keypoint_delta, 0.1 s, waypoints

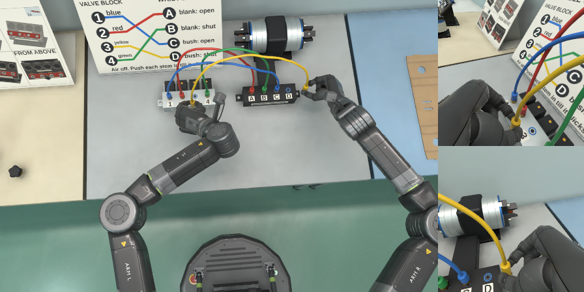R 271 1000 399, -59 77 25, 40 2 92, 2, tips 18 35 124, 16 59 126, 7 45 62, -10 43 56, -22 42 51. L -76 995 349, 7 77 63, 100 0 -10, 2, tips 16 -35 124, 16 -59 126, 7 -45 62, -11 -43 56, -22 -42 50. Base. Camera 1949, 0 98 22, 100 0 0

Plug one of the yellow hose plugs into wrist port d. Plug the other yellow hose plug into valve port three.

R500500501502500503499500495t499514496i502486496m500500501r500500500l500500500 L500500500496500500505500499t501487496i502514495m500500501r501501500l501501500 B500500500
